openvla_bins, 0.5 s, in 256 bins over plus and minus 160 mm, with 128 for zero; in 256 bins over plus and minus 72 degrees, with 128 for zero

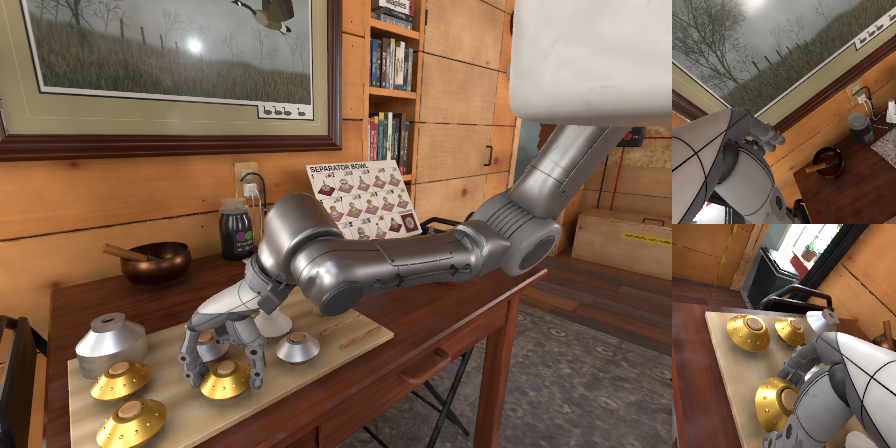R -148 207 449, 0 97 25, -98 -5 20, 63, tips 12 11 134, 26 90 136, 7 92 135, -11 44 66. L -290 -385 482, 0 97 25, 62 20 -76, 104, tips 9 10 133, 25 -112 135, 7 -113 135, -11 -113 131. Camera 351, 0 -97 -25

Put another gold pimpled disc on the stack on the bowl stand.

132 85 123 128 129 128 120 128 129 128 128 128 128 128 128 128 128 129 124 128 128 128 128 128 128 255 128 128 128 128 128 128 128 128 128 128 128 128
